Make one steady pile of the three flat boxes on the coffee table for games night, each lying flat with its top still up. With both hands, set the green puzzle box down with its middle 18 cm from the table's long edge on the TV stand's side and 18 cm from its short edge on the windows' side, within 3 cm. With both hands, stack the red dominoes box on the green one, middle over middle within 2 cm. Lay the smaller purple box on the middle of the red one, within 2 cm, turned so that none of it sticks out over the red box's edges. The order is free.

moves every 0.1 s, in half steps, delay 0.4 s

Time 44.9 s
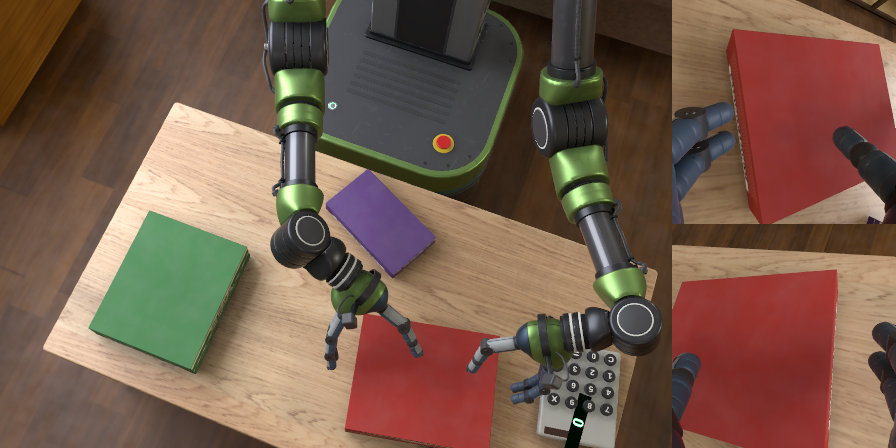C569 R510806308520570432403524496125t500428646i512571647m488570647e480767432 L560805297446577465417460539071t500545645i512456646m488456646e591770395

hold
hold
R498496503 L496496502
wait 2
R499498502
hold
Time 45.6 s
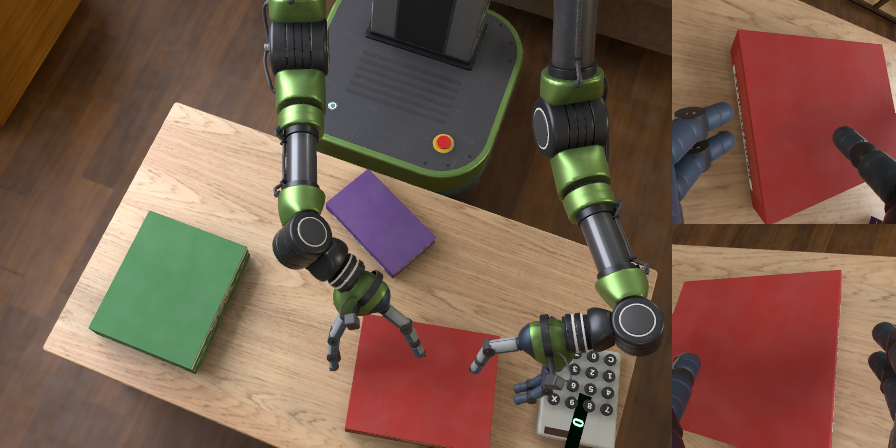C569 R511806308521570432403524495125t500428646i512571647m488570647e480767432 L560805297447577465417460539071t500545645i512456646m488456646e591770395

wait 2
R502512501 L498512503
R504526501 L496526502
R507548501 L493548502
R511560499 L490560503
R517562498 L483562505
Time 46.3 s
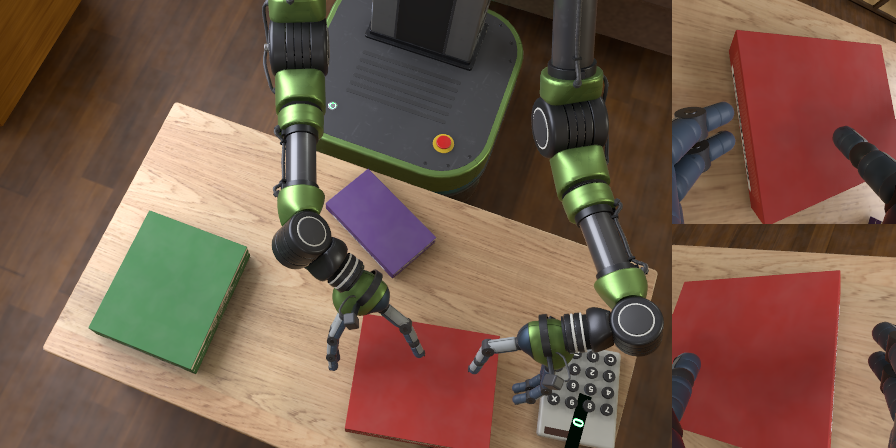C569 R511806308521570432403524496125t500428646i512571647m488570647e480767432 L560805297447577465417460539071t500545645i512456646m488456646e591770395

R522554497 L478552505
R525536497 L474534507
R527520498 L474518507
R528504497 L472506506
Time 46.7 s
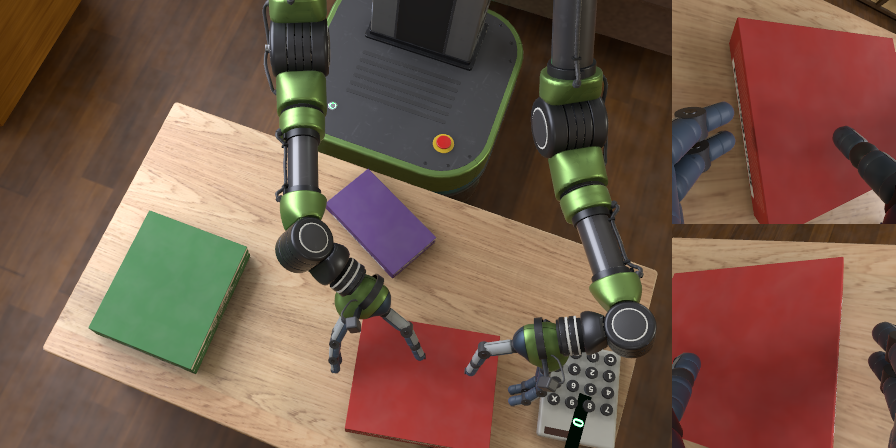C569 R512814308521570432403524496125t500428646i512571647m488570647e481766430 L559813297447577465417460539071t500545645i512456646m488456646e590770395

R527500498 L472500506
R518498499 L478498505
Lm500502501
Ri500494502m500495502 Li500505500
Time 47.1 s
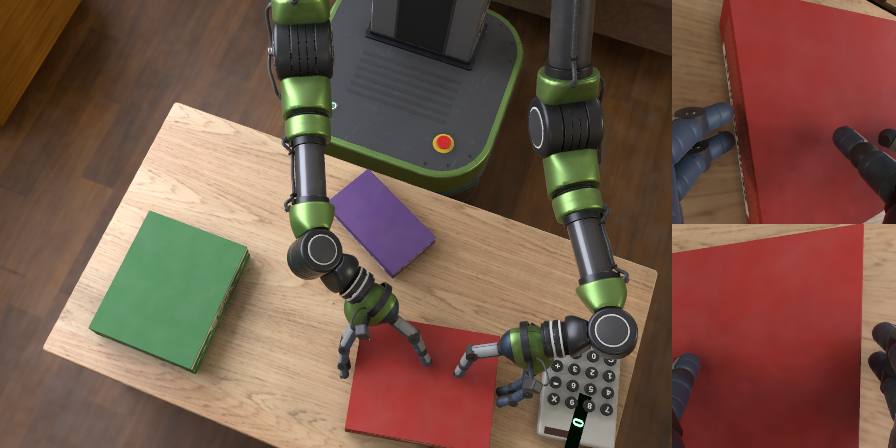C569 R517820307521570432403524495125t500428646i512571647m488570647e483764428 L555820298447577465417460539072t500545645i512456646m488456646e588771396

R504498501m500493503 Li500507500m500507501
Ri500491503m500492503 Li500508501m500508501
Ri500490503m500490503 Li500509501m500509501
Ri500490503 Li500510501m500510501
